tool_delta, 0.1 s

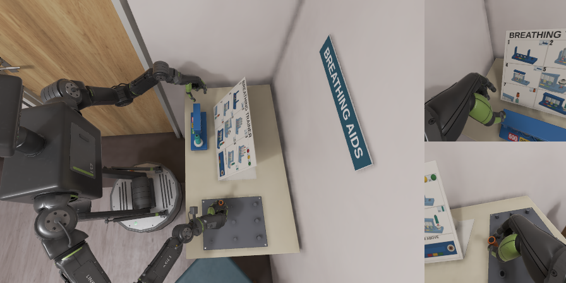R 8 985 89, 20 69 70, 96 1 -29, 4, tips 15 32 124, 16 59 125, 7 44 68, -9 40 60, -21 39 54. L -91 899 592, 30 88 -36, -78 1 -63, 33, tips 15 -14 124, 15 -80 125, 6 -44 74, -10 -41 66, -21 -39 59. Base. Camera 1862, -3 93 36, 100 3 0

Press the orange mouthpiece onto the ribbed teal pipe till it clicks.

R542471512500500500496t502521493i504480491m500500497r500501497l500500499 L500500500t500500500i500500500m500500501r500500501l500500500 B500500500
